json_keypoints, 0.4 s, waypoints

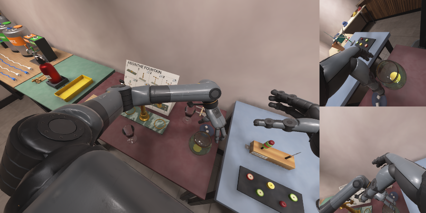R 449 -97 510, 22 91 -34, 97 -21 7, 96, tips 17 -13 122, 29 106 123, 6 107 125, -18 107 121. L 503 -6 215, 0 0 -100, 39 92 0, 96, tips 17 13 122, 29 -106 123, 6 -107 125, -13 -40 66. Camera 116 39 780, 53 33 -78, 53 -85 0
{"right": {"points": [422.0, -206.2, 551.1, 392.2, -84.3, 506.2, 505.3, -109.1, 513.9], "thumb": [16.8, -12.7, 121.9], "index": [29.1, 106.0, 123.5], "middle": [5.6, 107.0, 124.6], "ring": [-18.0, 106.8, 121.1]}, "left": {"points": [503.0, -6.1, 334.6, 525.7, 47.7, 214.8, 480.1, -58.9, 214.4], "thumb": [16.8, 12.9, 121.8], "index": [29.1, -106.1, 123.4], "middle": [5.6, -106.6, 124.8], "ring": [-13.1, -40.0, 66.4]}}

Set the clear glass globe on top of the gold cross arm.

{"right": {"points": [421.4, -205.0, 551.5, 391.5, -83.1, 506.5, 504.6, -107.8, 514.3]}, "left": {"points": [502.9, -11.0, 332.0, 527.1, 41.5, 212.0, 479.4, -63.6, 212.0], "thumb": [17.0, 12.6, 122.4], "index": [28.6, -106.2, 123.6], "middle": [5.6, -106.8, 124.8], "ring": [-13.3, -40.0, 66.0]}}
